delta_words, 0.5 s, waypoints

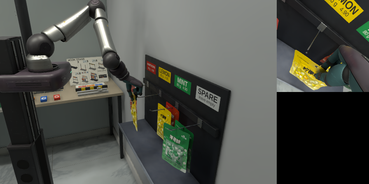R -23 397 940, 0 100 0, 94 0 35, 0, tips 17 39 126, 16 54 126, 7 44 70, -10 41 62, -21 40 57. Camera 1522, 0 36 93, 100 0 0

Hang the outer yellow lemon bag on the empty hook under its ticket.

R right 1 up 4 away 45 tipaway 0 open 1t499506498i501493498m500500501r500500500l500500500
